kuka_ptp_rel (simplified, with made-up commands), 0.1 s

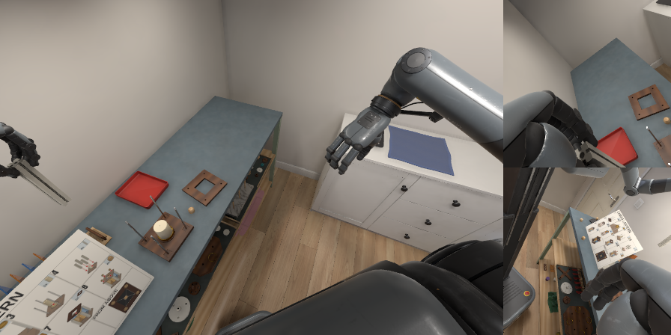R joints -17 81 27 113 124 -98 -78, 370 -401 405, -1 0 -100, -17 99 0, 64, tips 17 6 124, 27 87 125, 6 87 125, -16 87 121. L joints 26 54 7 113 73 -96 -7, 554 329 483, 0 1 -100, -80 61 1, 17, tips 17 -30 123, 25 -64 124, 6 -63 124, -14 -58 121. Torso joints 901. Base. Camera 123 -27 803, 61 -23 -76, -35 -94 0

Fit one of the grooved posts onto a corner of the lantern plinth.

R: PTP_REL {A1 -0.04, A2 -0.02, A3 0.05, A4 0.02, A5 0.00, A6 -0.01, A7 0.00}
R: GRIP(64.1)
L: PTP_REL {A1 1.34, A2 -1.32, A3 -3.14, A4 1.48, A5 -0.71, A6 0.68, A7 1.08}
L: GRIP(2.2)
